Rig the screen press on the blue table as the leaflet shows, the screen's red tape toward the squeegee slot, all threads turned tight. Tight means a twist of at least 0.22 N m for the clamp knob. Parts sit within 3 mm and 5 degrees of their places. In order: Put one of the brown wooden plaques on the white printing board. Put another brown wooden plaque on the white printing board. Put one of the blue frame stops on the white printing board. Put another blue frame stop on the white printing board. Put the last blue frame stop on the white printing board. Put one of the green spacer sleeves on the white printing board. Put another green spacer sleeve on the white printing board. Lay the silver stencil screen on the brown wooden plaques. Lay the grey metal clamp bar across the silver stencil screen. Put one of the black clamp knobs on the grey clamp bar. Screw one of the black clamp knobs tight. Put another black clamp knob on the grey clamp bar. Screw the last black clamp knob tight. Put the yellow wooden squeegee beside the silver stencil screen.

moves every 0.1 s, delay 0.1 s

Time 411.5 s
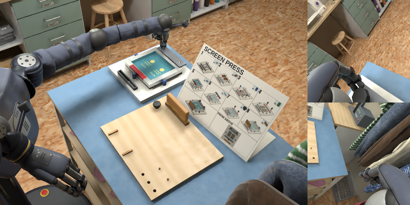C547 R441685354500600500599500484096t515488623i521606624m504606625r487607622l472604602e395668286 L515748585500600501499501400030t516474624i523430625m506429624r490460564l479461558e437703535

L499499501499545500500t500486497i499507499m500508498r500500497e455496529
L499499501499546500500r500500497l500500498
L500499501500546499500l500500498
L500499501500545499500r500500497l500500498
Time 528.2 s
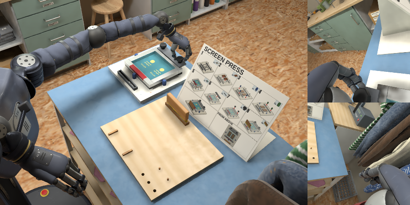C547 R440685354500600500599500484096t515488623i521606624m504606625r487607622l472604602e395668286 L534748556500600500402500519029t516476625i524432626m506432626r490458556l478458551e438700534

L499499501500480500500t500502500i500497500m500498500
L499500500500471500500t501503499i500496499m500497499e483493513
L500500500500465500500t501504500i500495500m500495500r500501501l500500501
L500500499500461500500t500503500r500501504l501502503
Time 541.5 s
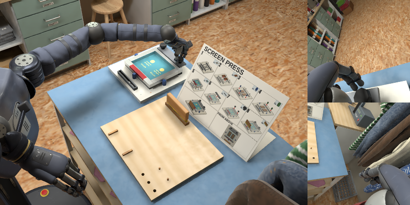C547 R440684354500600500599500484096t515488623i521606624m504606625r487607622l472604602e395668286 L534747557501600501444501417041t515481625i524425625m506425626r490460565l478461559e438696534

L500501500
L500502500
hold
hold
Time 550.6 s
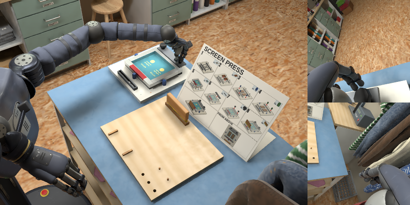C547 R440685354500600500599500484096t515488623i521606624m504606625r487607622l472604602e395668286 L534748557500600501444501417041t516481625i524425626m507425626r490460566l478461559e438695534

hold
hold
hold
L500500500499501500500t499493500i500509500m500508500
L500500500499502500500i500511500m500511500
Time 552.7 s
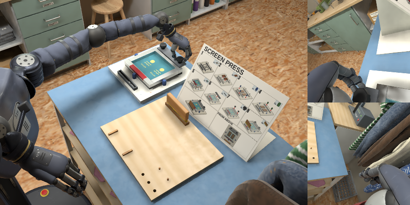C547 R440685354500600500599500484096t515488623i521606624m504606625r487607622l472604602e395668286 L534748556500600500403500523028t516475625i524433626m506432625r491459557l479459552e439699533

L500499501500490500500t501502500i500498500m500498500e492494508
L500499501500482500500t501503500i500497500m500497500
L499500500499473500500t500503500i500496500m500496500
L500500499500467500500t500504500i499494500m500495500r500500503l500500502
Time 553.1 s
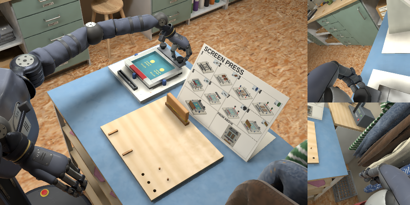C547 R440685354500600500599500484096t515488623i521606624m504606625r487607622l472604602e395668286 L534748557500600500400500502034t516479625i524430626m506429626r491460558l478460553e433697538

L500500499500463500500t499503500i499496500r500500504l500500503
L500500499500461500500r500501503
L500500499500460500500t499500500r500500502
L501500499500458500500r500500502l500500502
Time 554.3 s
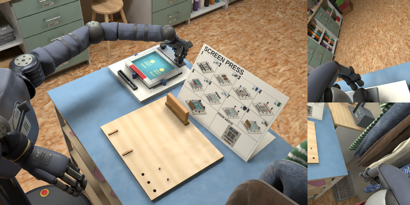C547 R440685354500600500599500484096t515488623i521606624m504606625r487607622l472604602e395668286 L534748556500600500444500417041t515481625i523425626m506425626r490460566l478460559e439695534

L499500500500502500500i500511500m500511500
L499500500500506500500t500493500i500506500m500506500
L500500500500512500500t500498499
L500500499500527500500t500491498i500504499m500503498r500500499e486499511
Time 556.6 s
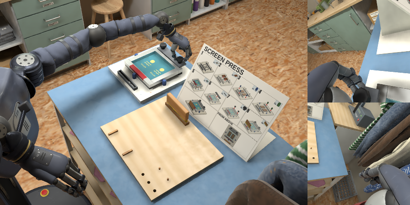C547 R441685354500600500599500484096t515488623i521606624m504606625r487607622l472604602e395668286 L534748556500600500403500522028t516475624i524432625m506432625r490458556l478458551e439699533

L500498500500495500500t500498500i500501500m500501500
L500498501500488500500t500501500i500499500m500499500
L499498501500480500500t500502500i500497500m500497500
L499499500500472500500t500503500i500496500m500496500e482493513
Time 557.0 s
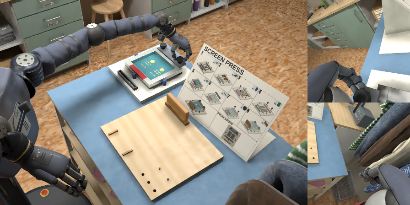C547 R441685354500600500599500484096t515488623i521606624m504606625r487607622l472604602e395668286 L534748557499600500401500513031t516477625i524432626m506431626r490458556l478458551e437698535

L499500499500467500500t500504500i500495500m500495500r500501502l500501501
L500500499500463500500r500503503l500502504
L501500499500460500500t500502500r500502506l500501503
L501500499500458500500r500501504l501502503e512494493
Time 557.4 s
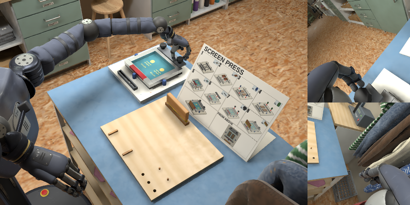C547 R440685354500600500599500484096t515488623i521606624m504606625r487607622l472604602e395668286 L534748557499600500406499467040t515481625i524426626m506426626r490459558l478459553e431696539

L501500499500457500500i499500500r500500503l501501504
L500499500500466500500r500500502l501501504
L500500500501483500500t500499500r500500502
Lr500500502
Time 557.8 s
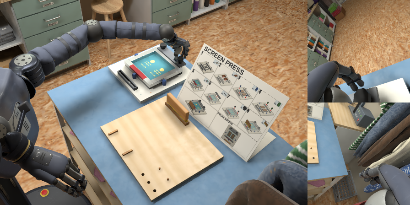C547 R440685354500600500599500484096t515488623i521606624m504606625r487607622l472604602e395668286 L534748556500600500439500420041t515482625i524426626m506426626r490460563l479461557e437694535

Lr500500502l500500501
hold
Lr500500502
L500500499
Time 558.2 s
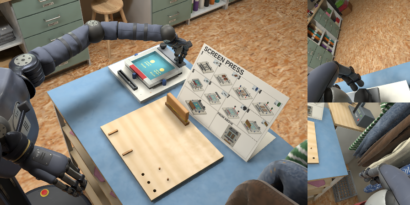C547 R440684354500600500599500484096t515488623i521606624m504606625r487607622l472604602e395668286 L534748557500600501443501418040t516481625i523426626m506426626r490460565l479461559e438694534

L500501499
L500501499499500500500
hold
hold
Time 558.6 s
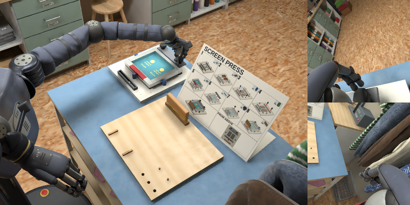C547 R440685354500600500599500484096t515488623i521606624m504606625r487607622l472604602e395668286 L534748556500600500443500418040t516481625i523426626m506426626r490460566l479461559e438694534

L500500500500501500500t499495500i500505500m500505500
L500500500500502500500t499494500i500511500m500510500
L499500500500506500500t500494500i500506500m500505500
L499499500500513500500t500497500i500506500m500502500
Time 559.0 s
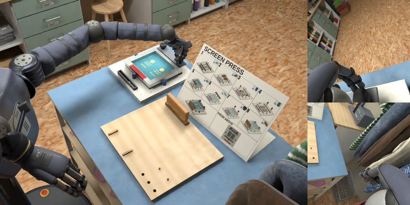C547 R440685354500600500599500484096t515488623i521606624m504606625r487607622l472604602e395668286 L534748556500600500441500420031t515477625i524431626m506431626r490460566l479461559e438694534

L499500499500527500500t500493498i500503498m500503498r500500499
L500500499500539500500t500486496i499507498m500507497r500500497l500499498
L500500500500542500500t501481495i499509497m500509497l501500497
L500499500500540499500i499510498m500509497r500500497l501499497
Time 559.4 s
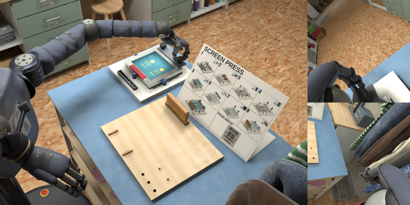C547 R440684354500600500599500484096t515488623i521606624m504606625r487607622l472604602e395668286 L534748556499600500409499460029t516475624i524432625m506432625r490460564l479461558e432696539

L500499500500538499500r500500497l501499498e502502499
L500499500500537500500r500500497l500500498
L500499500500536500500t500483495r500500497l500500498
L500499500500525499500
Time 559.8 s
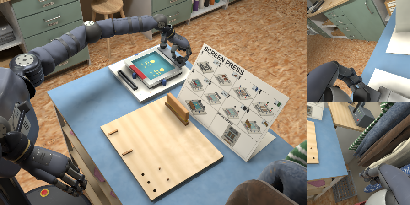C547 R440684354500600500599500484096t515488623i521606624m504606625r487607622l472604602e395668286 L534748556499600500400499507028t516475624i524432626m506432625r491460561l479460555e434697537

Lr500500497l500499498
hold
hold
Lr499499499l500499498
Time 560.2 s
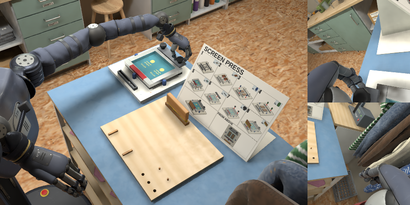C547 R440685354500600500599500484096t515488623i521606624m504606625r487607622l472604602e395668286 L534748556500600500402500522028t516476624i524433626m506432625r491460558l479459553e439698534

hold
L500498500
L499498501r500499499
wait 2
L500498500500499500500t499489498i499505499m500505499
L500498500500495500500t500498500i500501500m500501500
L500498500500488500500t500501500i500499500m500499500
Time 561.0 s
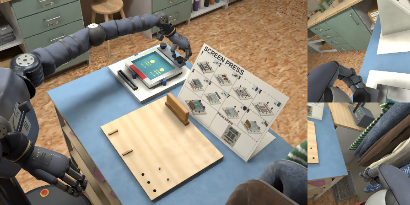C547 R441685354500600500599500484096t515488623i521606624m504606625r487607622l472604602e395668286 L534748556500600500402500522028t516476624i524432626m506432625r490459557l478459551e438698534

L499498501500480500500t500502500i500497500m500497500
L499499500500472500500t501503500i500496500m500496500
L499500499500467500500t500505500i500494500m500495500r500501502l500501501
L500500499500463500500t500503500l501502503
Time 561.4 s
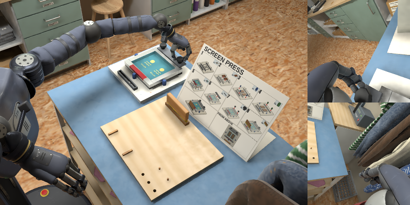C547 R440684354500600500599500484096t515488623i521606624m504606625r487607622l472604602e395668286 L534748557500600500400500493034t516478625i525429626m506429626r490459557l478459551e433697538

L501501499500461500500i499497500r500501506l500502505e504493498
L501500499500460500500
L500500500500459500500i499500500
L500500500500469500500t499500500r500500502l500500502
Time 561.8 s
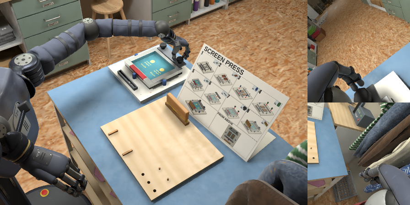C547 R440684354500600500599500484096t515488623i521606624m504606625r487607622l472604602e395668286 L534748557500600500420500441041t516481625i524425626m506426626r490460562l478461556e433694538

L500500500500485500500r500500502
L500500500r500500502l501500502
Lr500500502
Ll501500502
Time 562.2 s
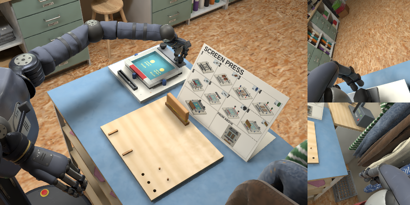C547 R441685354500600500599500484096t515488623i521606624m504606625r487607622l472604602e395668286 L534748557501600500440500420041t515481625i523425626m506426626r490460564l478461558e437694535

hold
Ll500500501
L500501499
hold
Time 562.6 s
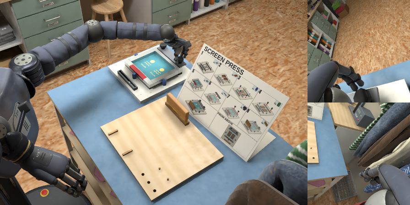C547 R440685354500600500599500484096t515488623i521606624m504606625r487607622l472604602e395668286 L534748557500600500440500420041t515481625i523425626m506426626r490460566l479461559e438694535

hold
Lt500498500i500502500m500501500
L500500500500501500500t500490500i500507500m500506500
L500500500500503500500t500489500
L499500500500506500500t500495500i500507500m500506500
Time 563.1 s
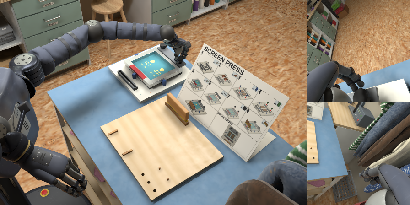C547 R440685354500600500599500484096t515488623i521606624m504606625r487607622l472604602e395668286 L534748556500600500438500422031t515476625i523430626m506430626r490460566l479461560e437694535

L499500501500512500500t500498499m500501499
L500501501500526500500t500492498i500505499m500504498l500500499
L500501500500538500500t500485496i499507498m500506498r500500498l500500497e485500511
L499500500500541500500t501480494i499509497m500508497r500500497l501500497
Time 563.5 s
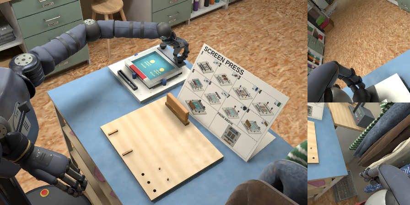C547 R440684354500600500599500484096t515488623i521606624m504606625r487607622l472604602e395668286 L534748556500600500414500448029t516476625i524432626m506431625r490460565l479461559e433695538

L500499500500539500500t500481495
L500499501500538500500i499510497m500509497r500500497l501499498
L500499500500537500500r500500497l500500498
L500499500499535499500l500500498
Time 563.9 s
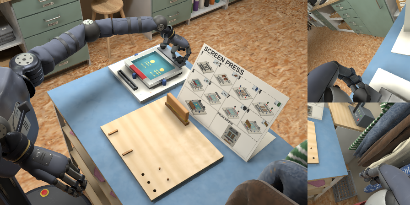C547 R440685354500600500599500484096t515488623i521606624m504606625r487607622l472604602e395667286 L534748556499600501400499503028t516475624i524432625m506432625r490460561l479460555e434697537

L500499500499522499500r500500497l500500498
L500499500500508499500
Lt499482495m500508498r500499497l500499498
L500499500
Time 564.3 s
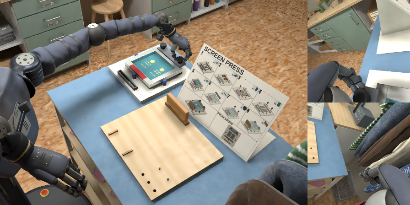C547 R440685354500600500599500484096t515488623i521606624m504606625r487607622l472604602e395667286 L534748556500600500403500523028t516475624i524432625m506432625r491460559l479460553e438698534

hold
Lr499499499l500499499
L500499500500499500500t499491498i499505499m500504499r500499500
L500499500500497500500t501500500i500501500m500501500r500500501l500500501
L500499500500492500500t500501500i500498500m500499500r500501501l500501501
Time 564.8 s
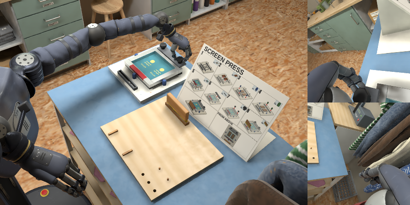C547 R440685354500600500599500484096t515488623i521606624m504606625r487607622l472604602e395667286 L534748556500600500402500521029t516475624i524432625m506431626r490459557l478459552e438698534

L500500500499484500500t500502500i500497500m500497500r500501500
L500500500499476500500t500503500i500496500m500496500
L500500499500469500500t500504500i500495500m500495500r500500502l501500501
L500500499500465500500r500501503l501502503e491491507
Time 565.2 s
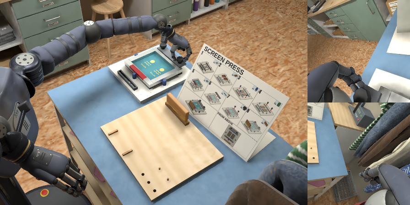C547 R440684354500600500599500484096t515488623i521606624m504606625r487607622l472604602e395667286 L534748557500600500400500493036t515479625i524428626m506428626r490460558l478460553e434697537

L500500499500462500500r500499505
L500499500500460500500r500500504l500501504
L500500499500460500500
L501500500500466500500r500500502l500499503
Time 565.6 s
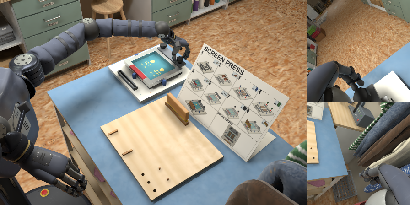C547 R440684354500600500599500484096t515488623i521606624m504606625r487607622l472604602e395668286 L534748556500600500420500441041t515481625i524425626m506425626r490460563l479461557e433694538

L501500500500481500500r500500502l500500502
hold
Lr500500502
L499500500
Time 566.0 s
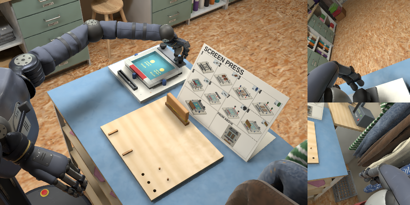C547 R440685354500600500599500484096t515488623i521606624m504606625r487607622l472604602e395668286 L534748557500600500436500423041t515481625i524425626m506425626r490460565l478461559e437694535

hold
Lt500497500i500503500m500503500
L500500500500501500500t500489500i500511500m500511500
L499500500500502500500t500495499i499503499m500503499
L499500500500505500500t500498500i499502500m500502500
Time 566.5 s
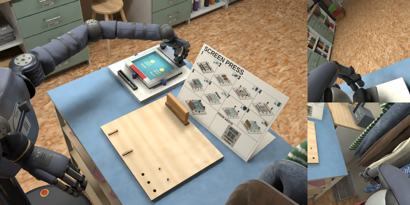C547 R440685354500600500599500484096t515488623i521606624m504606625r487607622l472604602e395668286 L534748556500600500435500424031t515477625i524431626m506431626r490460566l478461559e436694535

L500500500500510500500t500496499i499503499m500503499
Re499500500 L500499500500522500500t500489498i500508499m500508498r500499498l501499499e490498507
L500499500500535500500t500483496i499510498m500510497r500500497l501499497
L499499500500540500500t500481495i499510498m500510497
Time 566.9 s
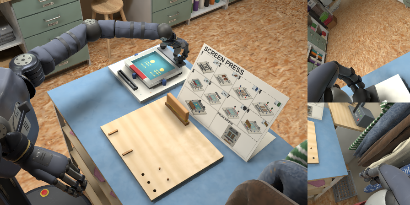C547 R440685354500600500599500484096t515488623i521606624m504606625r487607622l472604602e395668286 L534748556500600500423500437030t516476625i524431625m506431626r490460566l479461559e434694537

L499499500500539500500r500500497
L500499500500538499500r500500497l500500498
L500499500499537500500l500500498
L500499500499534500500r499500497l500500498
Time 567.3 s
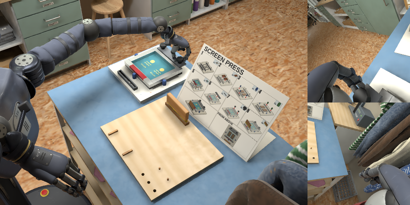C547 R440685354500600500599500484096t515488623i521606624m504606625r487607622l472604602e395668286 L534748556500600501401500490028t516475624i524432625m507432626r491460562l479460556e432696539

L500499500500522499500l500499498
Lr500500497l500499498
hold
Lr500499498l500499498
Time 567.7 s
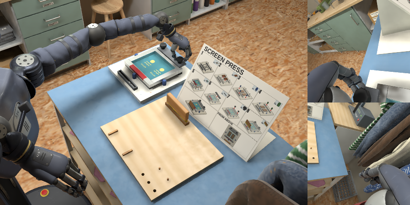C547 R440685354500600500599500484096t515488623i521606624m504606625r487607622l472604602e395668286 L534748556500600500403500522028t516475624i524432626m507432626r490460559l478459553e438698534

hold
hold
L500499500500498500500t499491498i499505499m500504498
L500499500500495500500t501500500i500500501m500501500r500501501l500501501
L499499500500488500500t500501500i500498500m500498500
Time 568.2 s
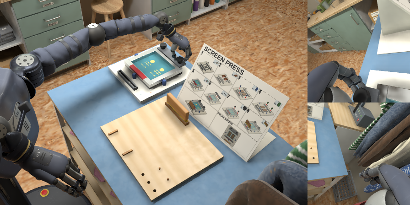C547 R440685354500600500599500484096t515488623i521606624m504606625r487607622l472604602e395668286 L534748556500600500402500520029t516476625i524432626m507432626r490459557l478459551e437698535

L499500500500480500500t500502500i500497500m500497500
Re500500500 L499500500500472500500t500503500i500496500m500496500e486491511
L500500500500467500500t500505500i500494500m500495500r500500502l501500502
L500500499499464500500t500503500r500500503l501502503
